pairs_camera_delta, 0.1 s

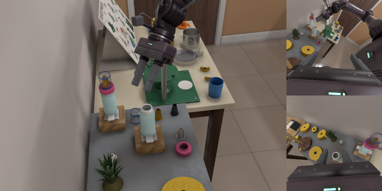R -4 -31 755, -37 93 5, -62 -29 73, 42. L 264 71 380, -6 -18 98, 83 -55 -4, 110. Camera 1497, -6 -76 -65

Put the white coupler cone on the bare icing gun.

R: position x=-36 y=+39 z=+3 rotation rx=+4.3 ry=-1.5 rz=-2.5 | L: position x=+0 y=+0 z=+0 rotation rx=+0.1 ry=+0.0 rz=+0.1
